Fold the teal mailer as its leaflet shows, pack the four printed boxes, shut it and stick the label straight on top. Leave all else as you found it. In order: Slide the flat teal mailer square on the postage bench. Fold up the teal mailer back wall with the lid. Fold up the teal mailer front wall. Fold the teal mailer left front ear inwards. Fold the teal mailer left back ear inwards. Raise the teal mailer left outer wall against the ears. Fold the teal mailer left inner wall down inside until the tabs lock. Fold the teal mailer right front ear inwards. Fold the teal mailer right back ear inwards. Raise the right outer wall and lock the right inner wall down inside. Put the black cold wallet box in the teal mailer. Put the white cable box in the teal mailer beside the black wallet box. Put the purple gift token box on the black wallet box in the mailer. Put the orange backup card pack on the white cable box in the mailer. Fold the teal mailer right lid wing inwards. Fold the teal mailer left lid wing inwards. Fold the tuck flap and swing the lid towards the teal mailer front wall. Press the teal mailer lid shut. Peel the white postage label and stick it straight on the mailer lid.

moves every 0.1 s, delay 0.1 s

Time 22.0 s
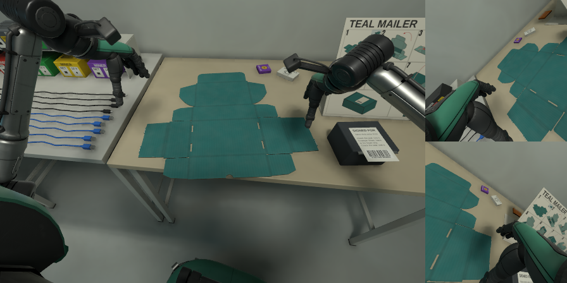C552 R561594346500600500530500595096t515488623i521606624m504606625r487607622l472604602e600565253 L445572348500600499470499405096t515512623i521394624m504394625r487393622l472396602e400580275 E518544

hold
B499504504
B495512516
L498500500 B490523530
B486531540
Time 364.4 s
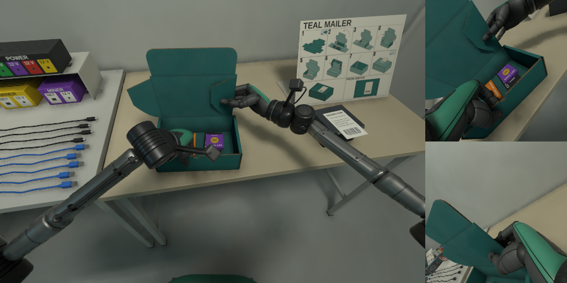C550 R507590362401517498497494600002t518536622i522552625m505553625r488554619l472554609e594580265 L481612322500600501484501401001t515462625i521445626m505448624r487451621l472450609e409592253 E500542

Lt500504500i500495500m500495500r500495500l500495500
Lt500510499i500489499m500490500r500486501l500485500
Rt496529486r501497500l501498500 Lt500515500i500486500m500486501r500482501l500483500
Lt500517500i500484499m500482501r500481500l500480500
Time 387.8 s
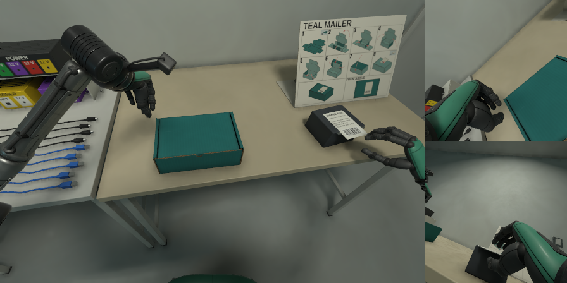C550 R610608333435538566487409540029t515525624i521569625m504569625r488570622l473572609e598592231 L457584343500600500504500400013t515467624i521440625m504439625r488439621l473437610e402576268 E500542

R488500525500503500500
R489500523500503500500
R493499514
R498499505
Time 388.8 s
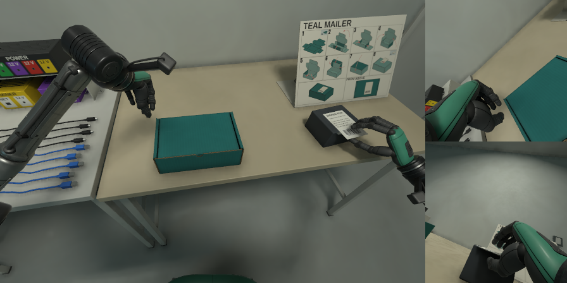C550 R606608343438538568489409541029t515525624i521569625m504569625r488570622l473572609e596593237 L457584343500600500504500400013t515467624i521440625m504439625r488439621l473437610e402576268 E500542

hold
hold
hold
Rt500505500i500495500m500495500r500495500l500495500
hold
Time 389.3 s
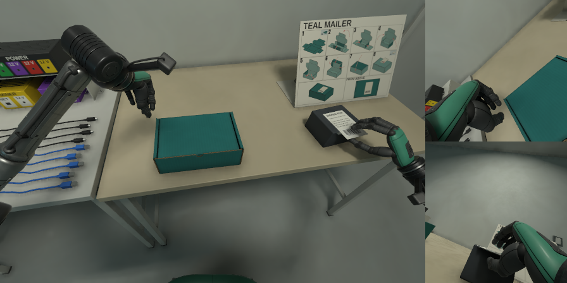C550 R606608343438538568489409541027t515526625i521568625m504568625r488569622l473571609e596593236 L457584343500600500504500400013t515467624i521440625m504439625r488439621l473437610e402576268 E500542

Rt500505500i500495500m500495500r500495500l500495500
Rt500504500i500495500m500495500r500495500l500495500
Rt500504500i500495500m500495500r500495500l500495500
Rt499504500i500494500m500495500r500495500l500495500
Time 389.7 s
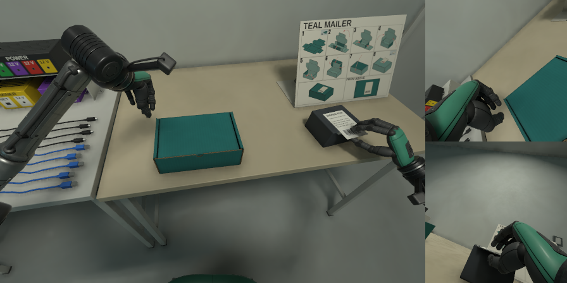C550 R606608343438538568489409541014t516532625i521561626m504561625r488562622l473563609e596593236 L457584343500600500504500400013t515467624i521440625m504439625r488439621l473437610e402576268 E500542

Rt499505500i500494500m500495500r500495500l500495500
Rt500505500i500494500m500495500r500495500l500494500
Rt500505500i500494500m500495500r500495500l500494500
Rt500505500i500495500m500495500r500494500l500494500
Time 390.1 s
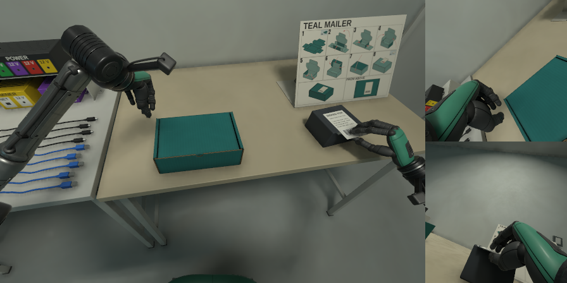C550 R606608343438538568489409541002t515537625i521554626m504555626r487556622l473556610e596593236 L457584343500600500504500400013t515467624i521440625m504439625r488439621l473437610e402576268 E500542

R501494499t500502499i500498499m500499499r500498499l500494500
R501485498t501507497i500497498m500499498r500497499
R501474496t501510496i500496497m500498498r501497499
R502463493t502512495e510496482
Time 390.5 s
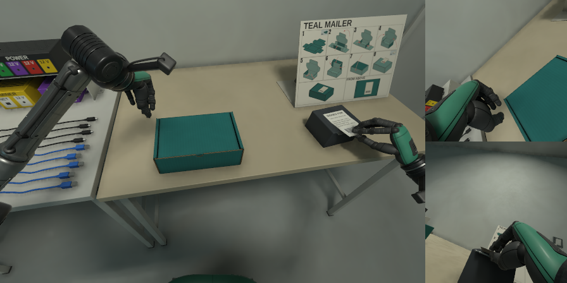C550 R606602342438538568489409541000t515540624i521550626m504554625r487553622l473551610e597593233 L457584343500600500504500400013t515467624i521440625m504439625r488439621l473437610e402576268 E500542

R502458492t501507498i500499499e512493481
R502456493t501504499i499496499e511492484
R491465495i499495498
R471483497500501501500
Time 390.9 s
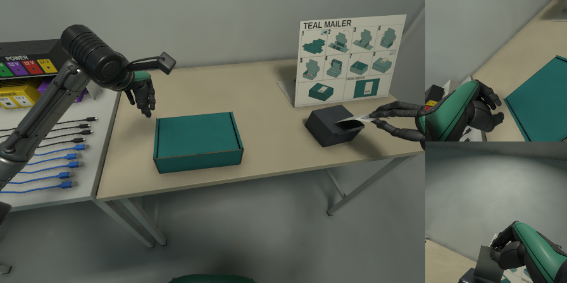C550 R605585340438539568488409541000t515541624i521552626m504554625r488552622l473551610e601590227 L457584343500600500504500400013t515467624i521440625m504439625r488439621l473437610e402576268 E500542

R456496498500502501500
R451499499e483512482
R451500499500501500500e485509484
R452500499500502500500e485509486
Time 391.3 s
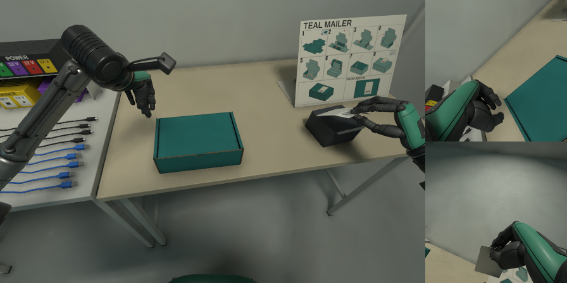C550 R586584339440539570490410541000t515541624i521552625m504554625r488552622l473551610e594595219 L457584343500600500504500400013t515467624i521440625m504439625r488439621l473437610e402576268 E500542

R452500498e485508487
R451500498500501500500e485507490
R451499499501501500500e486506492
R452500499500502500500e487506494
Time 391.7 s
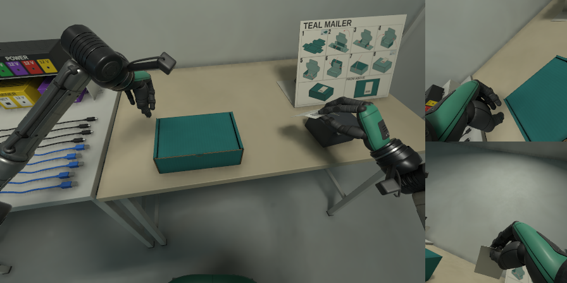C550 R565584339441538571491409541000t515541624i521552625m504554625r488552622l473551610e588598215 L457584343500600500504500400013t515467624i521440625m504439625r488439621l473437610e402576268 E500542

R452500499e488506495 L500500500
R452499499500501500500e489505497
R452500499500501501500e489505499
R452500498500502500500e490505501
